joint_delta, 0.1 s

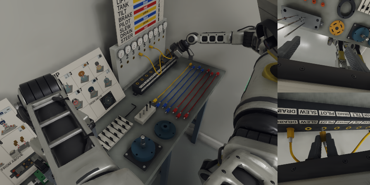R joints 51 66 -62 77 93 -36 -23, 579 -409 96, 65 26 -72, -38 93 0, 13. L joints -16 118 21 100 117 -89 19, 387 406 317, 0 0 -100, 0 -100 0, 110. Torso joints 435. Base. Camera 117 502 735, 45 -60 -67, -82 -57 -4

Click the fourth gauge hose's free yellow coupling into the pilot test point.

R485461521460524546451487 B500500500
